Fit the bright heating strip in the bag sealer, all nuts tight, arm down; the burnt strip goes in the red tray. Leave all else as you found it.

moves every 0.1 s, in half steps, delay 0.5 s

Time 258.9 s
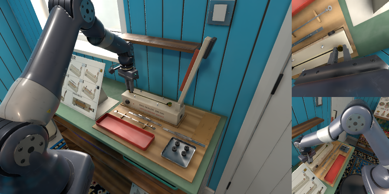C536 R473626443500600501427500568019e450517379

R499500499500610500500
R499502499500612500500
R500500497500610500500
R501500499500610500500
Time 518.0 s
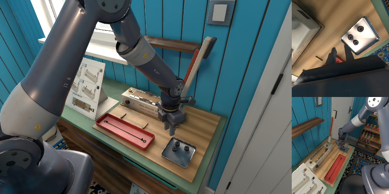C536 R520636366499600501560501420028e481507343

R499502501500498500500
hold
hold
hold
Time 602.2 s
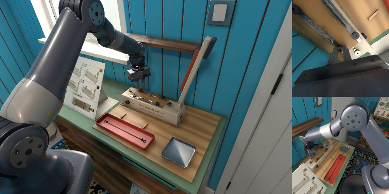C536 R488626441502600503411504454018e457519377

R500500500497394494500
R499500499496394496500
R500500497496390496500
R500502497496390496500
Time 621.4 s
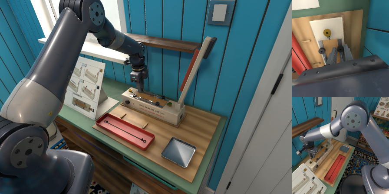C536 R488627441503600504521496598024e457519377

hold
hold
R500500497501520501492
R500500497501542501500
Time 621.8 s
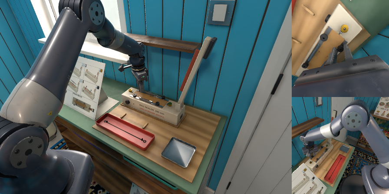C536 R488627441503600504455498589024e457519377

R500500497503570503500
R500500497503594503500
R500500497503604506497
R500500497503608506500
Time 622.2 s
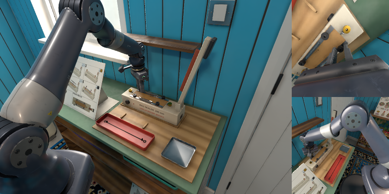C536 R488627441503600504459497591019e457519377

R500500497504608504500
R500500497503608503500
R500500497504608504500
R500500497504610504500
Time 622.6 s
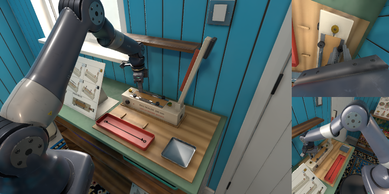C536 R488627441503600504522495597018e457519377

R500500497503610506500
R500500497503608506500
R501500499504608504500
R501500499504608504500
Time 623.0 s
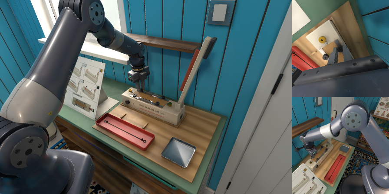C536 R488627441503600504587495550018e457519377

R501500499503608506500
R501500499503602506500
R501500499503578503500
R501500499501552501500
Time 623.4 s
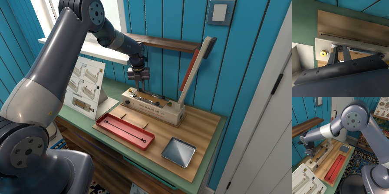C536 R488627441503600504595499469018e457519377

R501500499501538501500
R501500499504536502500
R501500499504536502500
R501500499501540501500
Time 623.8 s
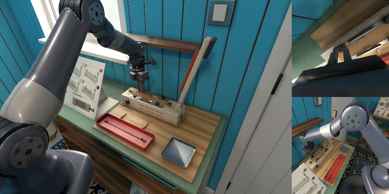C536 R488627441503600504550502414018e457519377

R500500497503566503500
R500500497504592504500
R500500497504606504500
R501500499504608504500
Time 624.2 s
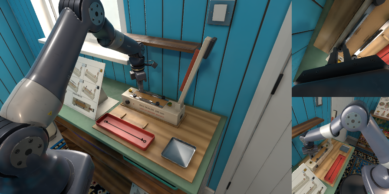C536 R488627441503600504523503403018e457519377

R501500499504608504500
R500500497504600504500
R500500497501562501500
hold
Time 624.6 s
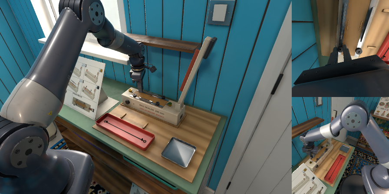C536 R488627441503600504461505408018e457519377

hold
hold
R500500497501482499506
R500500497500460497500
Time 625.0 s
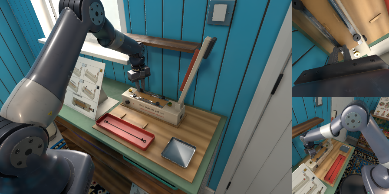C536 R488627441503600504412504453018e457519377

R500500500497428497500
R500502500496402496500
R499502499497390494500
R499500499499388496500
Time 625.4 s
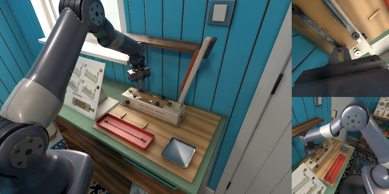C536 R488627441503600504414504450022e457519377

R500500497497390497500
R500500497496388496500
R499502499497388494500
R500502500497388494500
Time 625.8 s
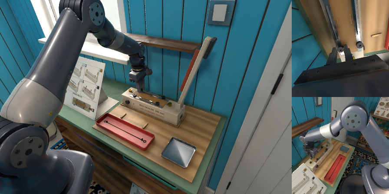C536 R488627441503600504464505407024e457519377

R500500497496390496500
R500500497496388496500
R499500499499390496500
R500502500497388494500
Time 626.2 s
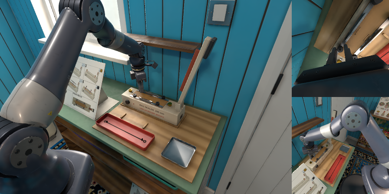C536 R488627441503600504547502412024e457519377

R500500497497390494500
R500500497496396496500
R500500497497436497500
R499502499500478500500
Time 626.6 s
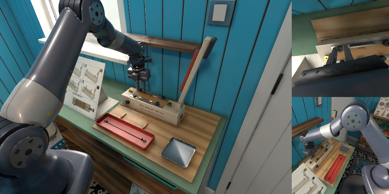C536 R488627441503600504597498477024e457519377

hold
R501500499500500500500
hold
R499502499500504500487
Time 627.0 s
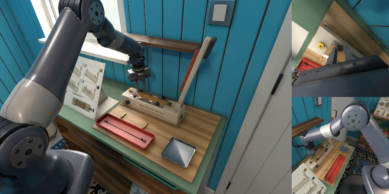C536 R489627441503600504589496545024e457519377

R499502499500518500500
R499502499501538501500
R500500500503566503500
R501500499503590503500
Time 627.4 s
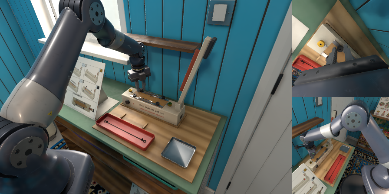C536 R489627441502600504589496546024e457519377

R501500499504600504493
R501500499504604504500
R501500499504604504500
R501500499504602504500
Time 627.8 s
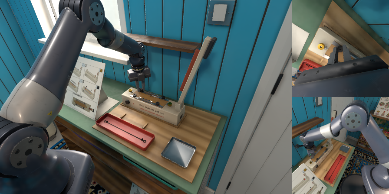C536 R488627441503600504598497518018e457519377

R501500499504602504500
R501500499504602504500
R501500499504602504500
R501500499505602506500
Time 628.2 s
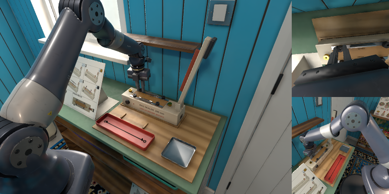C536 R488627441503600504583500444018e457519377

R501500499507602504500
R501500499506598503500
R500500497503576503500
R500500497500492500500
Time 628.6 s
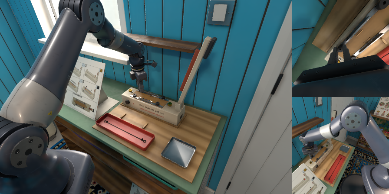C536 R488627441503600503519502402018e457519378

hold
hold
hold
hold
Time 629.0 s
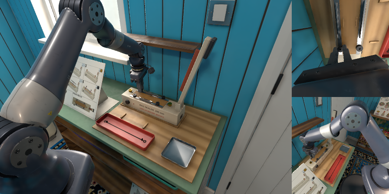C536 R488627441503600503453504412018e457519377

R499500499501498499536
hold
hold
R501502499500500500500
hold
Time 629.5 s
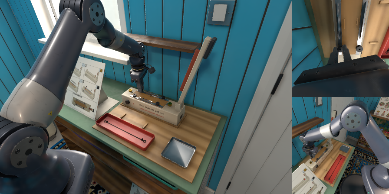C536 R488627441502600503466504406018e457519377

hold
R499500499
R499490499
R500478497500498500500
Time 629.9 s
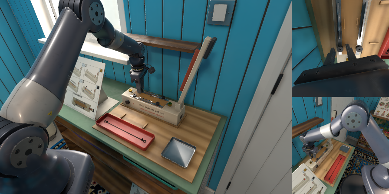C536 R488627441503600504467505406045e457519377

R506466483497484497500
R514456465493464493500
R524448447488442492500
R532444432479424492500
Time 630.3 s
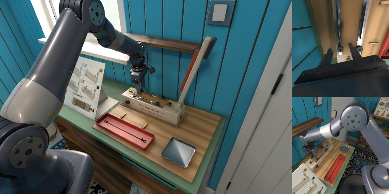C536 R488626441503600504467504406054e457519377

R535446426476416492500
R535450429478414494500
R532454432478416494500
R532454435475414493500
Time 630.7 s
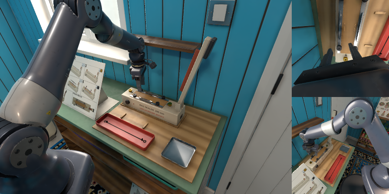C536 R491618436506600501486502401054e456512372

R530456436472416496500
R530454436470416498500
R530456436469416499500
R530456436466418502500
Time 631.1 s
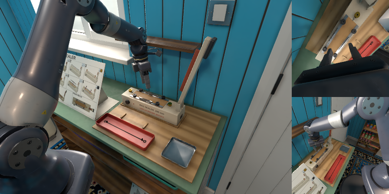C536 R498606421514599491547485413054e454503363

R532456437462420503500
R532454435460420504500
R532452432459422506500
R535448429456422506500
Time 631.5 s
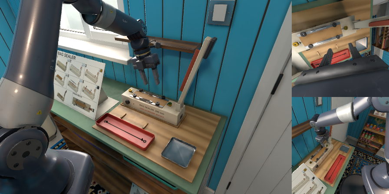C536 R505595407525595483588470464054e452495354

R535448432457430507500
R533448439460438507500
R530448453470454506500
R527448470479468504500
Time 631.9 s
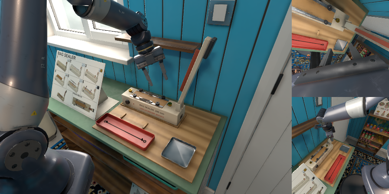C536 R512585393535590475591473530054e449490345

R523446492487484501500
R519444509
R517446527
R513450543500500500500
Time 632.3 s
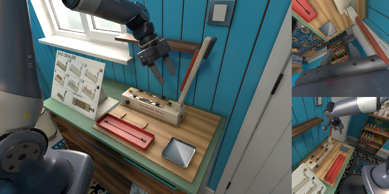C536 R520573379545584469564494577054e446486337

R511450561
R512448571
R519456564
R528464550
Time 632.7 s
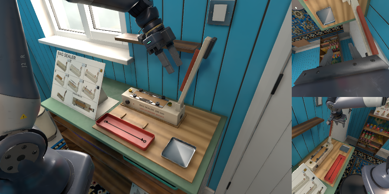C536 R525560378547582468556501583054e446485336

R539478530
R549488512
R560500491
R567510473
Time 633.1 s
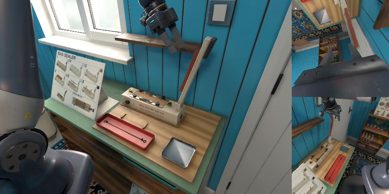C536 R528549392547582468556501583054e451490345

R568514464
R556516464
R545516469
R532512476
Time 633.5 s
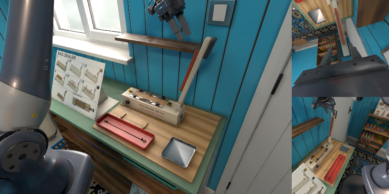C536 R537544398547582468556501583054e458495350

R522508482
R516508485
R510506490
hold
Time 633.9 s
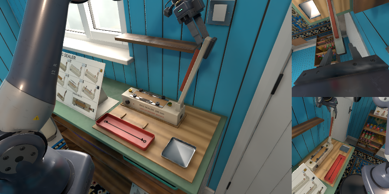C536 R551547390547582468556501583054e464498349

hold
hold
hold
hold
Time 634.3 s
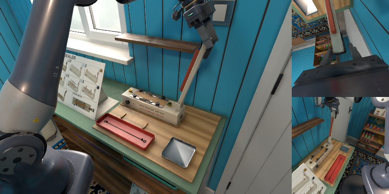C536 R556549387547582468556501583054e466499348

hold
R496502498
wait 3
R499500499500500500472
hold
hold
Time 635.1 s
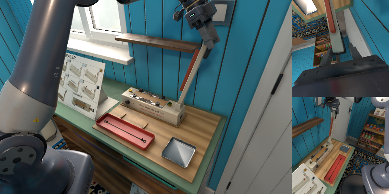C536 R556549387547582468556501583054e466499348

R499502499
hold
hold
hold
hold
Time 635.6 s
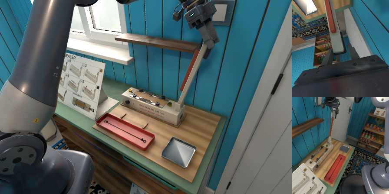C536 R556549387547582468556501583038e466499348

R488498508501500501500
R474492519
R455488531504500504500
R441486539508500509500
R426490547508498512500
R416494557508500514500
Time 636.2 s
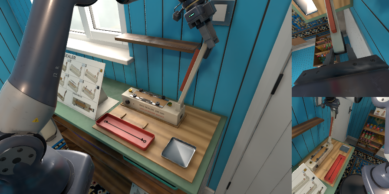C536 R555549387547582467556501583038e466498348

R410500562511498515500
R404508565514498517500
R406518563511498517500
R407526562509498516500
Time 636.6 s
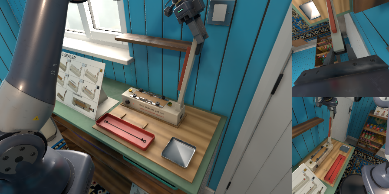C536 R544545394544584469557500582036e461497350

R410534559511500515500
R410540559511498517500
R415548558511498517500
R417556555509500516500
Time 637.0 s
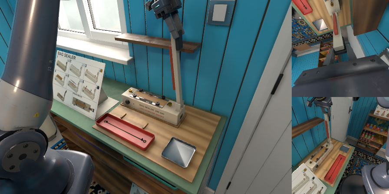C536 R525546408538589474556500583036e454496353

R420562552509500516500
R425568548509498516500
R432574544509498516500
R435580542509500516500
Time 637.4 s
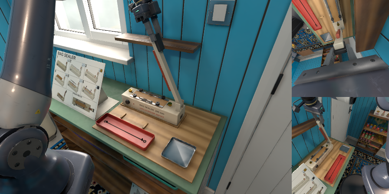C536 R506553420530593479556500583036e449497357

R439586538511500515500
R445592535509500516500
R451594529509500516500
R458596525509500516500
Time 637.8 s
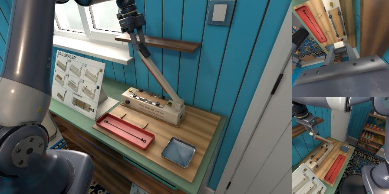C536 R490567432523596484556500583036e445499363

R462598521509500516500
R470596517509500513500
R476590512509500513500
R483578508507500513500
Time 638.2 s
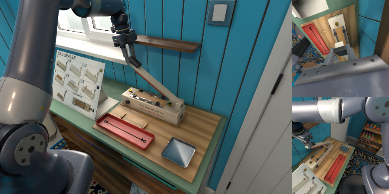C536 R478586440514598490556500583037e444504369

R489566505507500510500
R491554503505500509500
R494538500504500507500
R496528498
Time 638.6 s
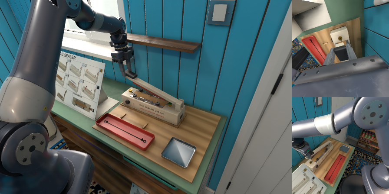C536 R471606444506600495556500583038e444510375

R496520498503500506500
R496514498
R497508497
hold
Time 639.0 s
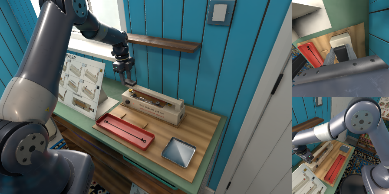C536 R469618446502600498556500583038e446514378

hold
R499502499500500500500
hold
hold
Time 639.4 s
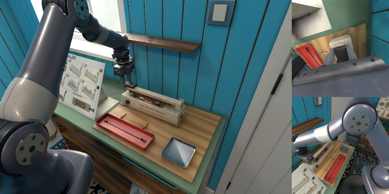C536 R469620446501600499556500583038e446516379

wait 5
R499500499500500500516
hold
hold
hold
hold
R500492497501500501500
R500484497503500503500
R500480497
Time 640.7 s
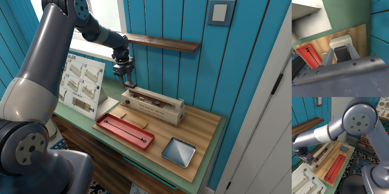C536 R469620446501600499556500583054e446515379

R499474496
R500462486
R500450467
R501442442
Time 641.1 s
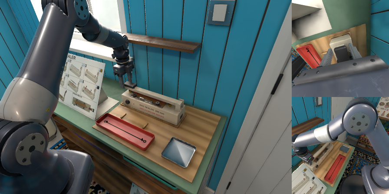C536 R469618446500600499556500583054e446514378

R503440421
R502444408
R502448402
R502454408
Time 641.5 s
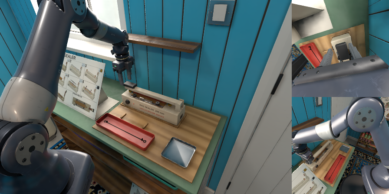C536 R469611444500600500556500583054e445508373

R501462419
R501472436
R501482458
R501492477
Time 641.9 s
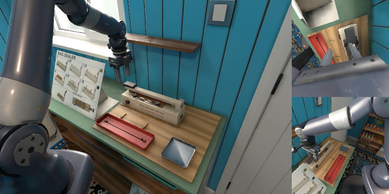C536 R469598426500600501556499583054e443494356

hold
R500502500
hold
hold
